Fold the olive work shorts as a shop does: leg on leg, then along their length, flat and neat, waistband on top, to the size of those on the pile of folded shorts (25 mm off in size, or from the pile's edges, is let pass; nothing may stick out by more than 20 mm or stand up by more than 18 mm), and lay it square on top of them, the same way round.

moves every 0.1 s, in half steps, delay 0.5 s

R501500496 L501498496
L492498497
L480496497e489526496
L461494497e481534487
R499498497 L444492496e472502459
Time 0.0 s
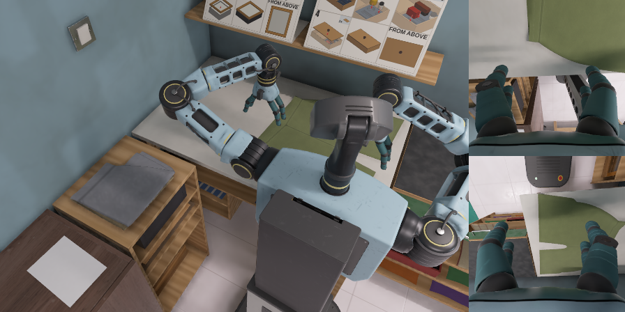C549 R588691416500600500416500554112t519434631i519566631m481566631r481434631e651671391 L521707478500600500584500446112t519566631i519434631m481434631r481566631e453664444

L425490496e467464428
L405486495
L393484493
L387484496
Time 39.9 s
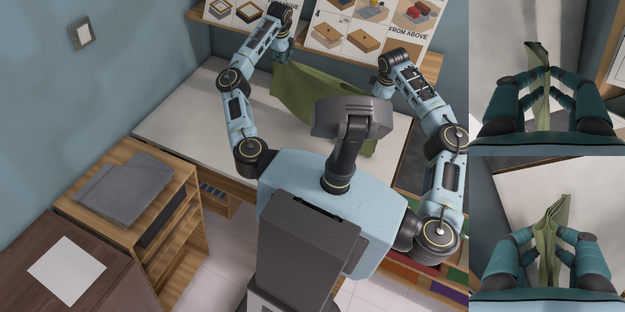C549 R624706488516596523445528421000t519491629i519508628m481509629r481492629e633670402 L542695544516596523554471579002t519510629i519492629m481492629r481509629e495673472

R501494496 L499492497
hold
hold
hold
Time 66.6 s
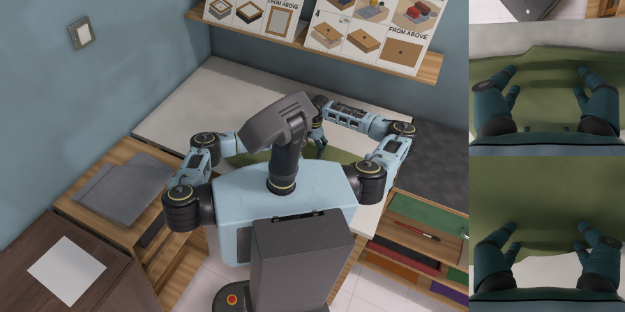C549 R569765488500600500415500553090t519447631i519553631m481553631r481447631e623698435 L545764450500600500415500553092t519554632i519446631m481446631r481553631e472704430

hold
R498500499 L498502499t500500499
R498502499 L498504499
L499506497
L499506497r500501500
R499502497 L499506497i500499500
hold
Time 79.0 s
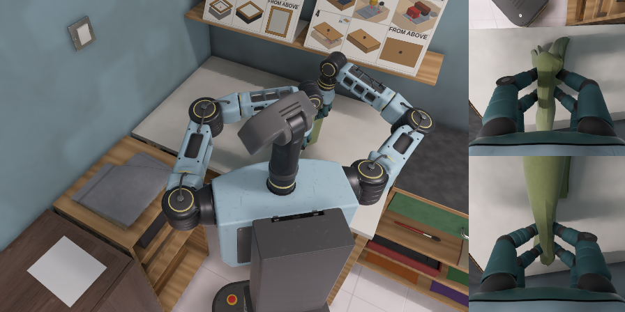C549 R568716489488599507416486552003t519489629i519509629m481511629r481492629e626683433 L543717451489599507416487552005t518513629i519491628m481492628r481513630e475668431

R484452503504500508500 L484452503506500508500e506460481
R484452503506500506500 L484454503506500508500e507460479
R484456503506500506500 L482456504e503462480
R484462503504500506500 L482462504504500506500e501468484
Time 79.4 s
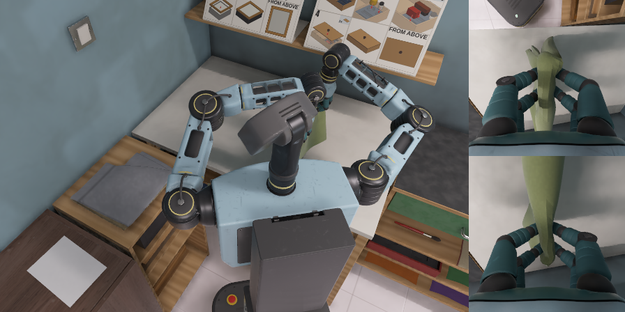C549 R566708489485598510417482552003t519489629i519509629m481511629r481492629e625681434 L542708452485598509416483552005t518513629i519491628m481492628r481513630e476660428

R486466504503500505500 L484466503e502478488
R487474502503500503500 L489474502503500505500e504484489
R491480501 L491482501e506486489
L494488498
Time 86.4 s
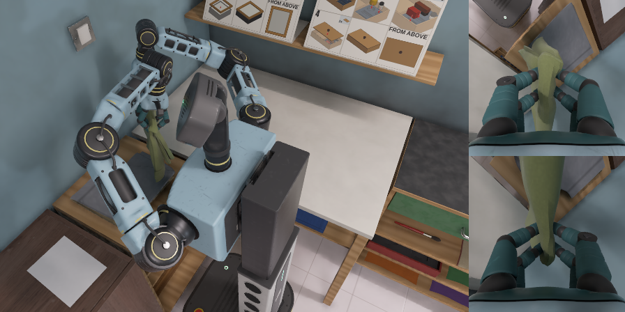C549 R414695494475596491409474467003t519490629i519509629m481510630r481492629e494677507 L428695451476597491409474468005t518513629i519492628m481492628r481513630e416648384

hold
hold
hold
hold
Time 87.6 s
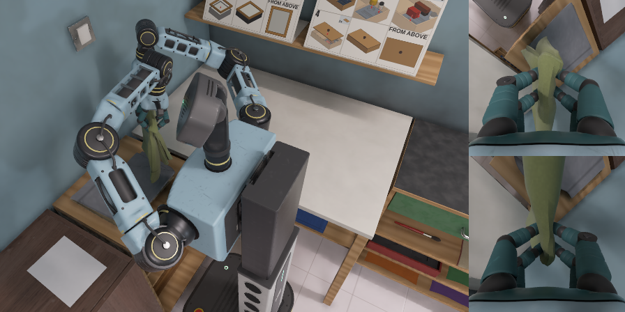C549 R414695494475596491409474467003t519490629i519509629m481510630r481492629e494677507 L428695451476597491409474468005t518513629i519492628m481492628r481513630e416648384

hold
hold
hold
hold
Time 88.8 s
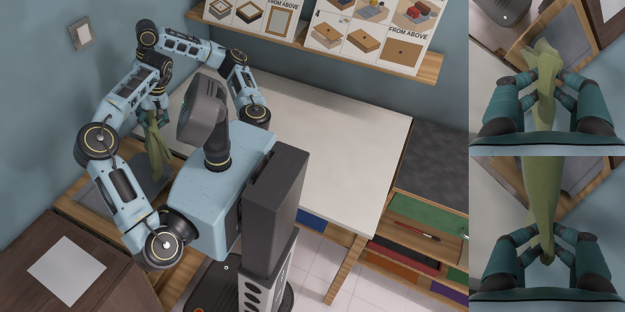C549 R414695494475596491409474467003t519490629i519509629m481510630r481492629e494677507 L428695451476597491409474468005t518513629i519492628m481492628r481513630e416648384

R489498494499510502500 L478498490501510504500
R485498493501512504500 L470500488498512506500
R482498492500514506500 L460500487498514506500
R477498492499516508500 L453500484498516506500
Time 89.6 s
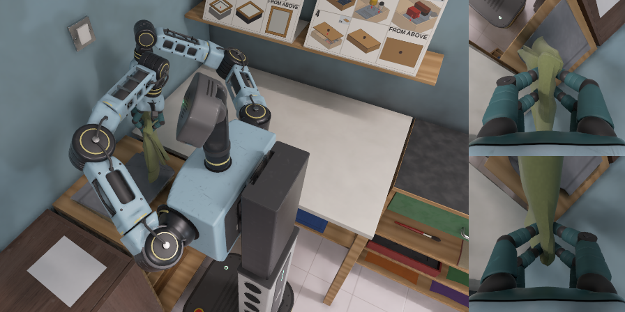C549 R411695493473596493408472475003t519490629i519509629m481510630r481492629e493677507 L423695450473596493408472475005t518513629i519492628m481492628r481513630e413648382

R469498485499522510500 L434500482499520510500
R469498485501522511500 L434500484499522510500
R469500485501522511500 L434500484499522510500
R469500485501522511500 L434500484501522511500
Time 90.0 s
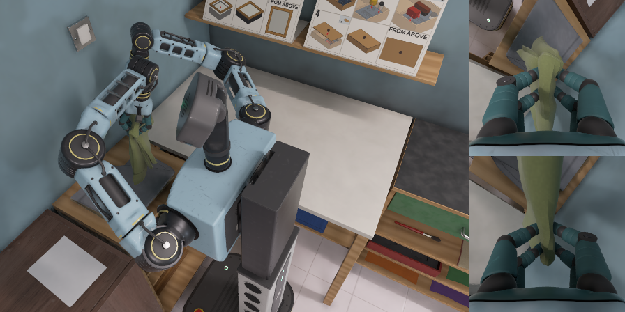C549 R405695492467594495407467486003t519490629i519509629m481510630r481492629e491677506 L412695448467594496407467486005t518513629i519492628m481492628r481513630e408648377

R470500483501522511500 L436498485501522511500t500482492
R468498483501522511500 L435498487501522511500
R468498483501522509500 L435498487501522511500
R468498483501522509500 L435500487501522509500
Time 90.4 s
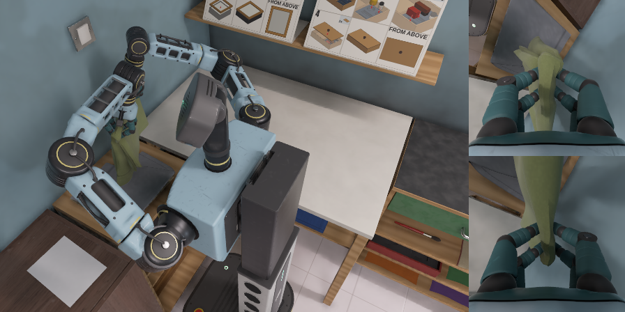C549 R399695490462592500408462499003t519490629i519509629m481510630r481492629e488677505 L400695445462592500408462499005t518513629i519492628m481493628r481513630e403648371

R468498481503522509500 L435500487503522509500r500470483
R468498481502522511500 L434500488503522509500t500482491
R468500481502522511500 L434500488502522511500
R468500481503522509500 L434500488502522511500
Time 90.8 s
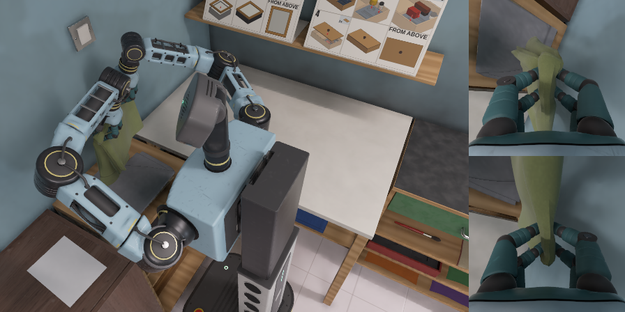C549 R393695488457590506411456511003t519490629i519509629m481511630r481492629e484677504 L388695444457590505411456511004t518513629i519492628m481493628r481513630e399649365

R467498478503522509500 L434498488503522509500r500470482
R467498478503522509500e468490481 L436498489503522509500
R469498479503520509500 L440498490503520509500
R473498480504518508500 L446500492504520508500
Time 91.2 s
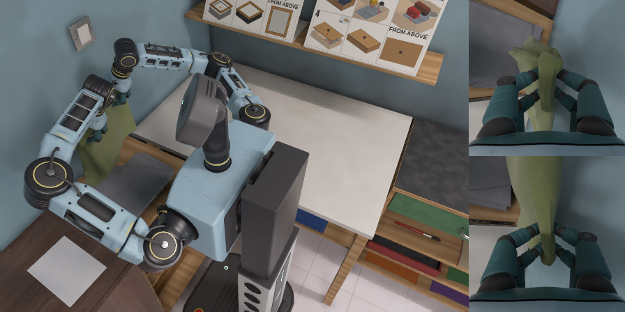C549 R386696485453587514416451524003t518490629i519509629m481511630r481492629e480677502 L374696442453587513416451524004t518513629i519492628m481493628r481513630e395651359

R478498484504516508500 L453498495504516508500
R482498485504514508500 L461500495504514506500
R487500489503510505500 L470498496503510505500
R491498490501508503500 L478498497503508505500
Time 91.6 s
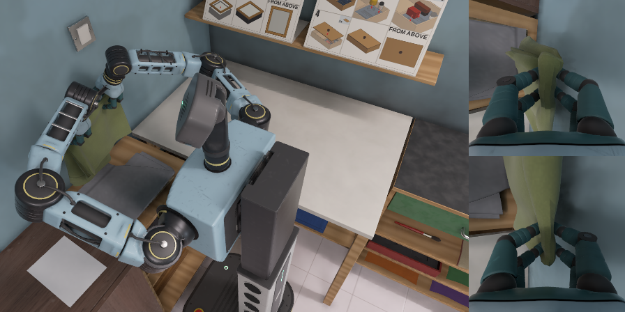C549 R381696482451585521422447533003t518490629i519509629m481511630r481492629e474676499 L364696441451585520422447533004t519513629i519492628m481493628r481513630e392654353

R496498494501504503500
hold
hold
hold
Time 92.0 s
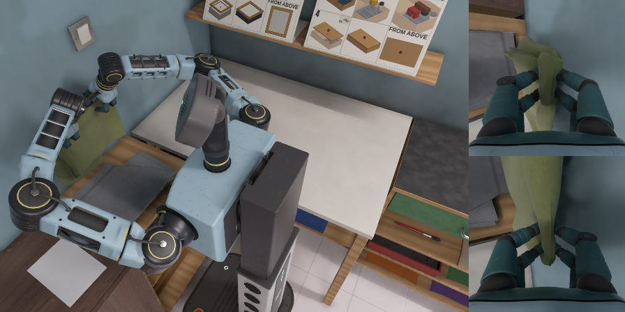C549 R377696480450582527427443538003t518490629i519509629m481511630r481492629e470675496 L356696440450583526427444538004t519513629i519492628m481493628r481513630e390656349

R503498499
R503498499500502500500 L501498498500502500500
L503498499
hold
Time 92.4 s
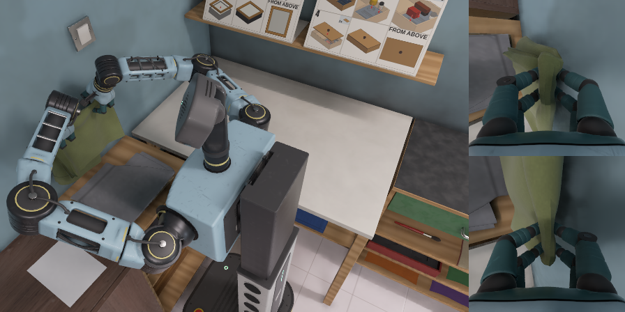C549 R376696479450582528428443539003t518490629i519509629m481510630r481492629e469675495 L354696440450582528428443539004t519513629i519492628m481493628r481513630e390656349

hold
hold
hold
hold
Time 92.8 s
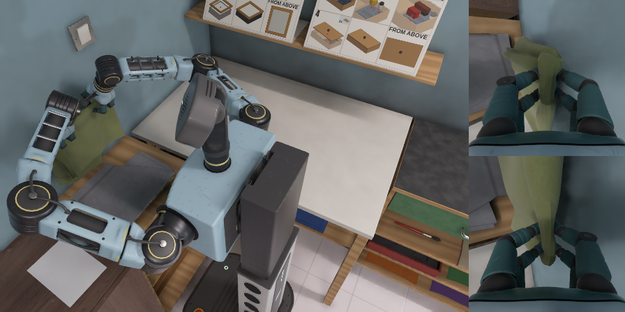C549 R376696479450582528428443540003t518490629i519509629m481510630r481492629e469675495 L354696440450582528428443540004t519513629i519492628m481493628r481513630e390656348

R500502500499500502500i500473484 L501500498
R497506501 L498504499501500503500
R495512503501500503500 L493512502
R492516504501500503500 L491516503501500504500
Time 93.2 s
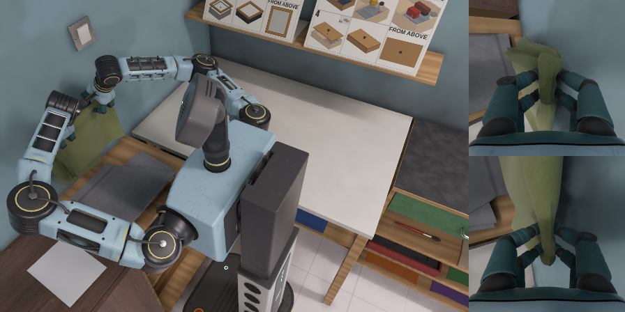C549 R376696479450582528428443540003t518490629i519509629m481510630r481492629e469675495 L354696440450582528428443540004t519513629i519492628m481493628r481513630e390656348

R491522503501500504500 L491522503
R491528503503500505500 L491526503503500505500
R491532503503500505500 L491530503
R493532502503500505500 L493532502503500505500
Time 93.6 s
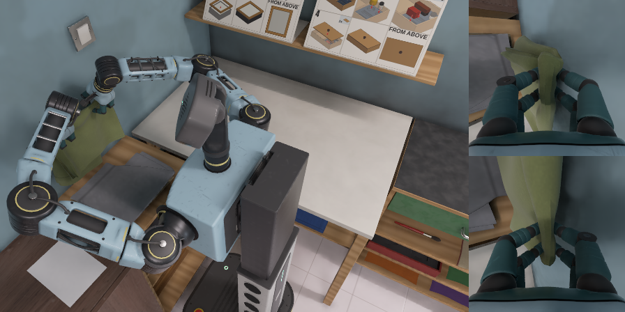C549 R375697480450582528429442540003t518490629i519509629m481510630r481492629e469675495 L354697441450582528429442540004t519513629i519492628m481493628r481513630e390657349

R497534501503500505500 L496536499503500505500
R500536500 L501536498503502505500
R505538497503500505500 L503536497503502505500
R508540494e508514507 L508538494e497508497
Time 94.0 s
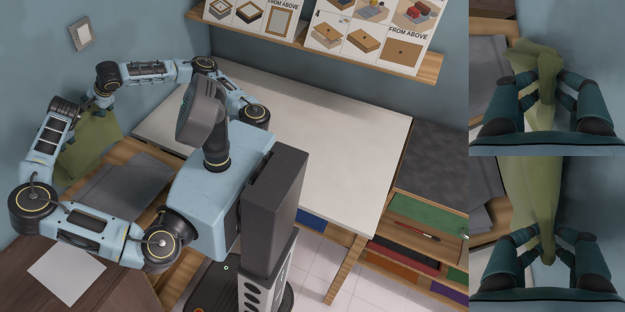C549 R373702480448580529430440539003t518490629i519509629m481510630r481492629e469678495 L351702442448580529430440539004t519513629i519492628m481493628r481513630e389659349

R511538493 L511540493503500503500
R513538492501500503500 L513538492
R516536491501500503500 L516538491501500503500
R518532489501500503500 L518532489
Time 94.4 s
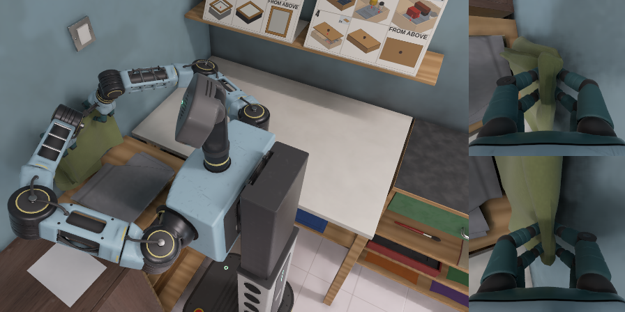C549 R372709481446578530432438538003t518490629i519509629m481510630r481492629e470682496 L350708442446578530432438538004t519513629i519492628m481493628r481513630e388662349

R518526489 L519526487
R521522488 L522520486
R523518487 L524518485
R527514484 L527516484
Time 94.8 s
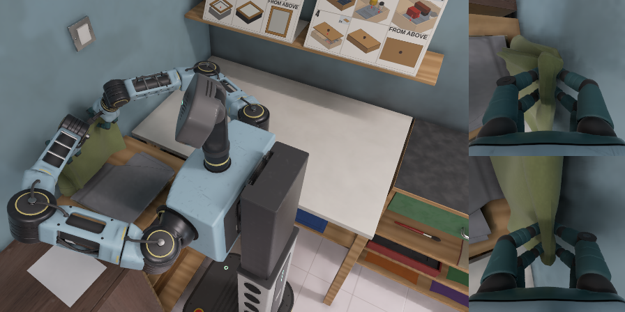C549 R374716480444577531433436538003t518490629i519509629m481510630r481492629e472684498 L352716441444577531433436538004t519513629i519492628m481493628r481513630e387663347

R531514483 L529514482
R534512482 L532512481
R534510480 L534510480
R534508480i500473483 L534508480
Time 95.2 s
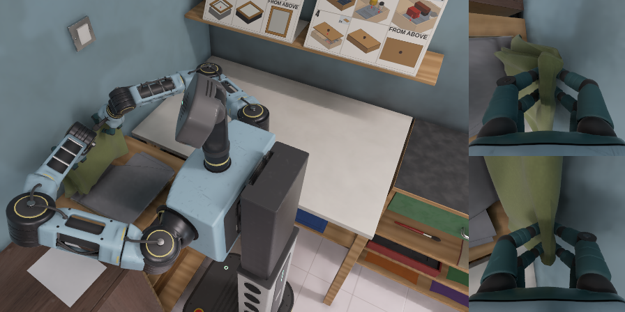C549 R377720478444576531433436537003t518490629i519509629m481510630r481492629e474686499 L356720439444577531433436537004t519513629i519492628m481493628r481513630e386664346

R532504481 L532504481
R529502484 L527502482
R522500486 L522500486
R516500489 L516500489
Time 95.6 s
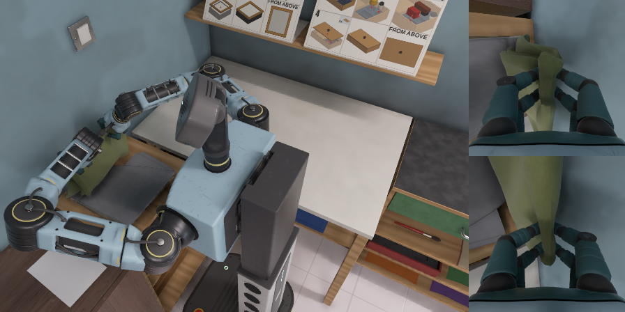C549 R383723475444576531433436537003t518490629i519509629m481510630r481492629e477688501 L361723436444577531433436538004t519513629i519492628m481493628r481513630e386664344

R511500493 L511500493
hold
hold
hold
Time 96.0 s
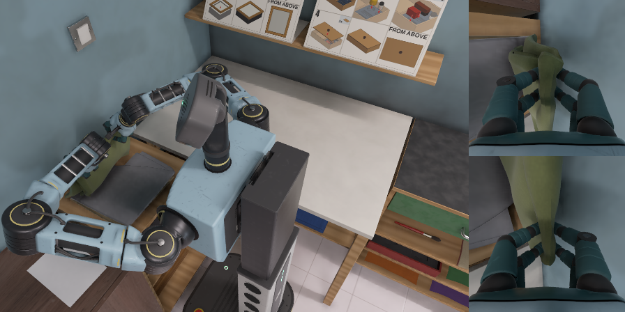C549 R388724472444577531433436537003t518490629i519509629m481510630r481492629e479689502 L366724433444577531433436538004t519513629i519492628m481493628r481513630e386664342

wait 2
R506500496 L506500496
R511502493500502500500e500496500 L511504493502500501500
R516508491e502498501 L516508489
R522512486e504502501 L522512486
R529518482e511506506 L527518482
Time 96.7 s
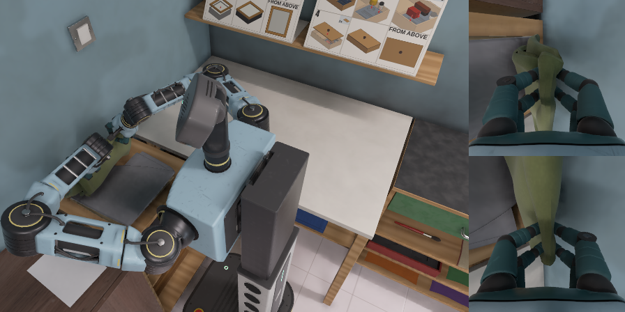C549 R389724471444577531433436537003t518490629i519509629m481510630r481492629e479689502 L367724432444577531433436538004t519513629i519492628m481493628r481513630e386664341

R532520481 L532522481e501502498
R534522482 L534524480498500499500
R534524480499500497500 L534522480
R534524480 L534524480
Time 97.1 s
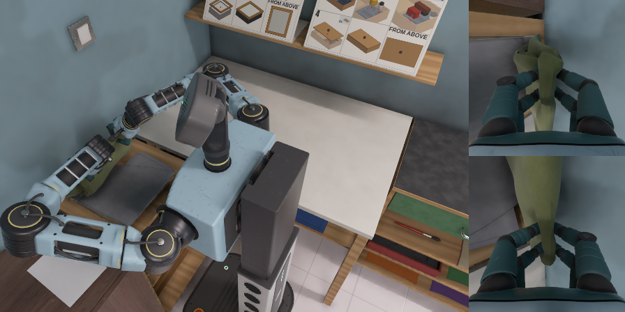C549 R391725470444577532433436538003t518490629i519509629m481510630r481492629e479688502 L369725431444577532433436537004t519513629i519492628m481493628r481513630e386664340

R532524479 L532526479
R532526481499500497500 L532526481499500497500
R532526481 L532526481
R532528481499500497500 L532528481499500497500
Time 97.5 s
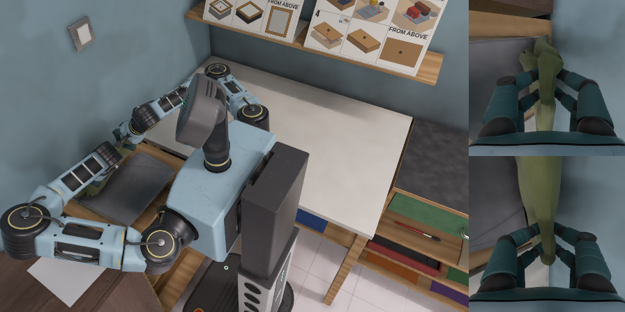C549 R396729467444577531433436538003t518490629i519509629m481510630r481492629e481690503 L375729428444577531433436537004t519513629i519492628m481493628r481513630e386665340

R532528481499500497500 L532528481499500497500
R532528481499500497500 L532530481497502497500
R532528481499500497500 L532528481497502497500
R532530481497500497500 L531528483e497510508
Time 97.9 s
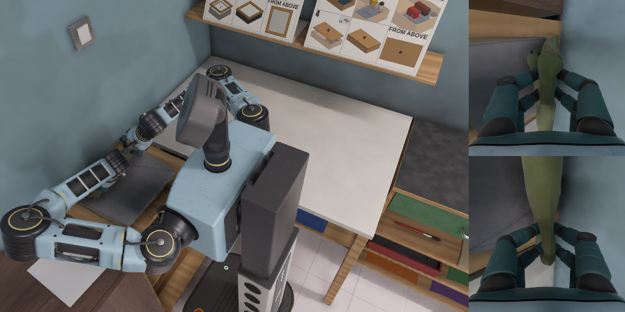C549 R403735463445578531432437538003t518490629i519509629m481510630r481492629e483692503 L381735424445578531432437537004t519513629i519492628m481493628r481513630e385667340

R529530482497500495500 L529530482499500497500e497510508
R527526484 L527528484499500496500e499512508
R523524487499500497500 L523524487497500495500e498510506
R518518489499500497500 L518518489
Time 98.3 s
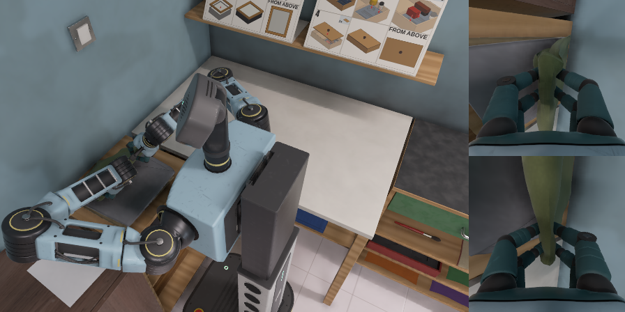C549 R407739460446579530431438538003t518490629i519509629m481510630r481492629e484695503 L385740421446579530431438539004t519513629i519492628m481493628r481513630e385669340

R513512492 L513512492
R508506494 L508506494
hold
L503500497
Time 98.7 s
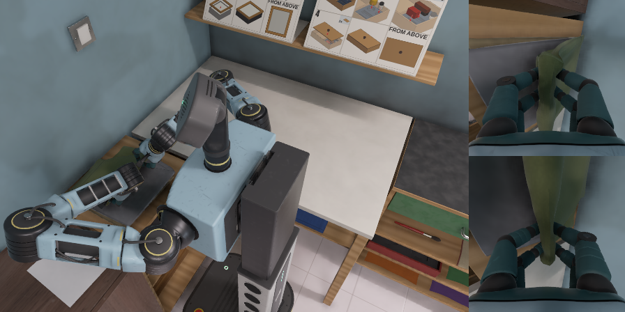C549 R412745457448580529430440539003t518490629i519509629m481510630r481492629e485697503 L390745419448580529430440539004t519513629i519492628m481493628r481513630e384671341

hold
hold
hold
hold
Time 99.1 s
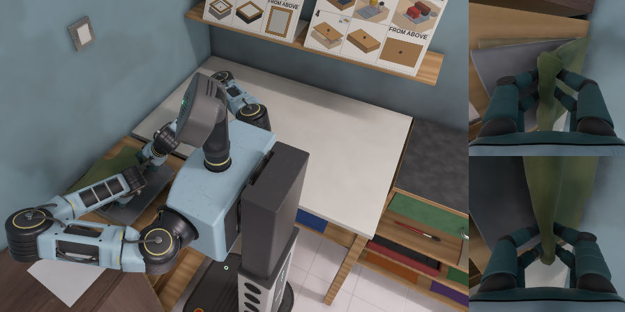C549 R413746457449581529429441539003t518490629i519509629m481510630r481492629e485698503 L392747418448581529430441539004t519513629i519492628m481493628r481513630e384672342

R505502497 L503502497
R508506496498500499500 L506504496
R513510494 L511510493499500497500
R515514492 L516514491
R518516489499500497500 L518516489499500497500
R521518488497502497500 L521518488499500497500
R521518488497502495500 L521518488497500495500
R521518488497500495500 L519518487
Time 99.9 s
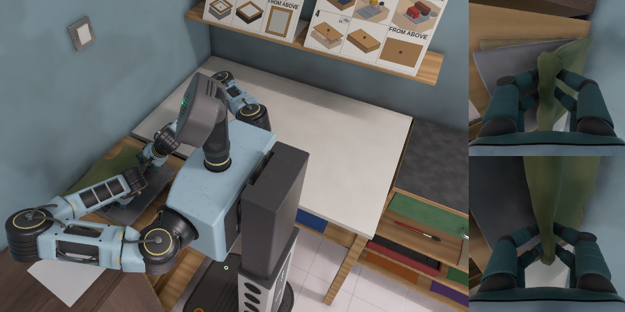C549 R414747456449581528429442540003t518490629i519509629m481510630r481492629e486698503 L392748417449581529429441539004t519513629i519492628m481493628r481513630e384672342

R521518488497500495500 L519518487497500495500
R521516488497500495500 L521518488497500495500
R521516488497500495500 L522516486496502494500
R522514486496500494500 L522514486
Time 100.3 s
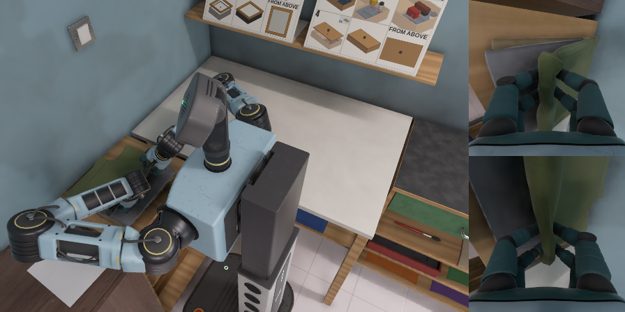C549 R418751454451583528428444541003t518490629i519509629m481510630r481492629e486700503 L396751415451583528428444540004t519513629i519492628m481493628r481513630e384674342

R522514486e500502500 L522514486496500494500e500502506
R522512486497500495500 L521514488
R518510489497500495500 L518510489497500495500
R513508492 L514508490m500525485
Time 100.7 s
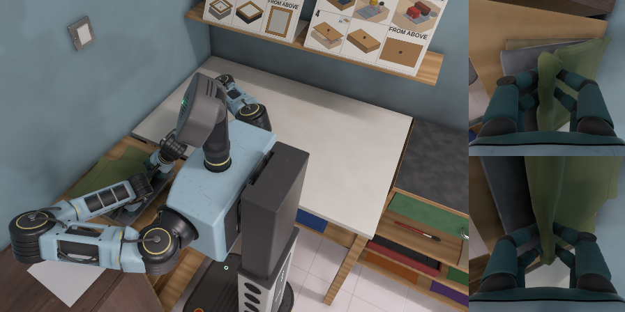C549 R421754453453584526427446541003t518490629i519509629m481510630r481492629e487702503 L399754414453584527426446541004t519513629i519492628m481493628r481513630e384676343

Li500525485
R506504496 L506504496
R505502497
hold
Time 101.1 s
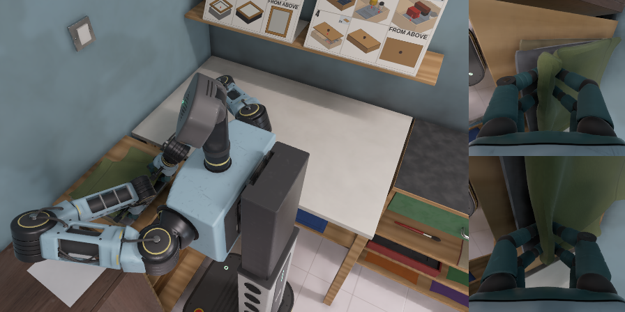C549 R424756451455586525425449542003t518489629i519509629m481510630r481492629e487702503 L402756412455586525425449542005t519513629i519492628m481492628r481513630e384677344

Rt500518491r500527483
R503502499499500497500 L503500497497500497500i500525485m500525485
R508496496493500489500t500513494i500480489m500479489r500519489 L503494497491500489500t500487494i500518490m500518490r500477488
R510490495487500477500t500500499i500498498m500496498r500502498 L503488497484500478500t500499499i500500499m500500499r500495497
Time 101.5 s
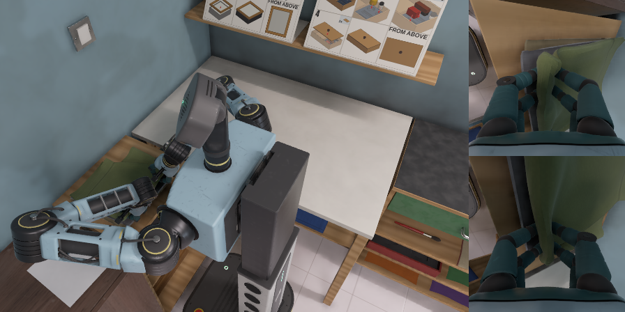C549 R425757450456586525425450542003t518489629i519509629m481510629r481492629e487703502 L403757411456586525425449542005t519513629i519492628m481492628r481513630e383677344

R513488494481500468500t500489502i500513502m500511502r500487502 L506488496481498468500t500509501i500487502m500487502r500509500
R513488492479500463500t500491502i500511502m500510502 L511488493479500461500t500509502i500487503m500487503r500510501
R513488492479500463500t500481501i500522501m500521501r500479501 L513488492479500461500t500518502i500478502m500478502r500519501
R513488492480498464500t500493500i500509500m500510500r500490500 L515488492480500464500t500509501i500488501m500488501r500511501
R513490492482498466500t500487500i500515500m500515500r500485500 L515490494482500466500t500513500i500486500m500486500r500514500
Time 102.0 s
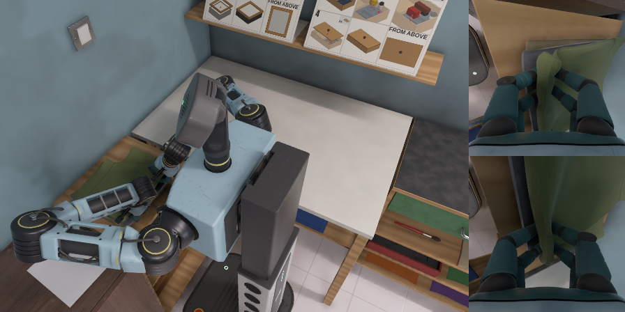C549 R425757450459588523423453543004t518489629i519509629m481510630r481491629e487702503 L403756411459588523423453543005t519513629i519491629m481492629r481513630e384676343

R511490491483500469500t500496500i500505500m500505500r500495500 L513492494483500469500t500504500i500495500m500495500r500505500
R511490491484500473500t500488500i500512500m500512500r500488500 L511492493486500474500t500510500i500490500m500489500r500511500e500500500
R511492493486500478500i500509500e491496497 L511492493489500477500
R508494494492500487500r500493500e494492500
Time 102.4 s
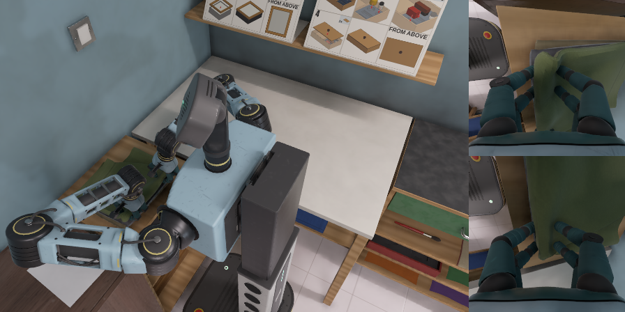C549 R428755448482598510415479548039t518472631i519527631m481527631r481473631e485700503 L406755409482598509415480548041t519529631i519472632m481472632r481528631e384675340

L505496497496500492500
hold
hold
hold
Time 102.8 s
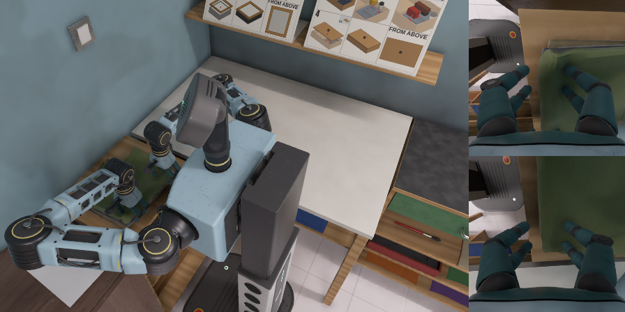C549 R430753447498600501413497549057t518463631i519536631m481536631r481464631e484700502 L408753408497600501413497549058t519537631i519464632m481463632r481537631e383676339

hold
hold
hold
hold
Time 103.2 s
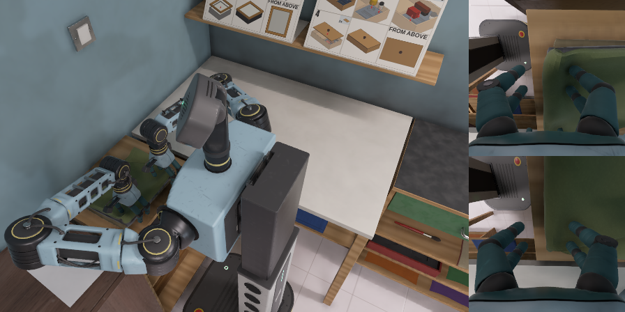C549 R431753447502600499413502549065t518459631i519541631m481541631r481459631e483699502 L408753408503600498413503549065t519541631i519460631m481459631r481541631e383676339

L500500500
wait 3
R503496499t500499500i500502500m500501500r500499500 L503496499t500502500i500498500m500499500r500502500
R503492499t500496500i500504500m500504500r500496500 L503492499t500504500i500495500m500496500r500504500
R503486499i500504500 L503486499501500503500r500504500
R503480499t500495500i500506500m500506500r500494500 L501480498t500506500i500494500m500494500r500506500
R503474499501500503500t500495500i500505500m500505500r500495500 L501474498501500503500i500495500m500495500r500505500
R503468499t500495500i500506500m500506500r500494500 L503468499501500503500t500506500i500494500m500494500r500506500
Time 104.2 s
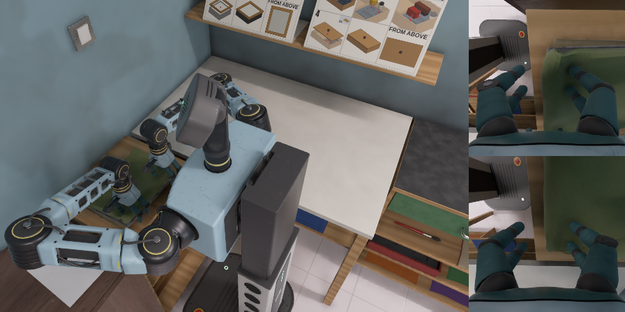C549 R431753447502600499413502549066t518459631i519541631m481541631r481459631e483699502 L408753408503600498413503549066t519541631i519459631m481459631r481541631e383676340

R500464500t500495500i500506500m500506500r500494500 L503464499t500505500i500494500m500494500r500506500
R500462500502500501500t500494500i500506500m500506500r500494500 L503462499501500503500t500506500i500493500m500493500r500507500
R497460501t500495500i500505500m500506500r500494500 L500460500
R495458503t500494500i500506500m500506500r500494500 L495458503t500505500i500494500m500494500r500506500
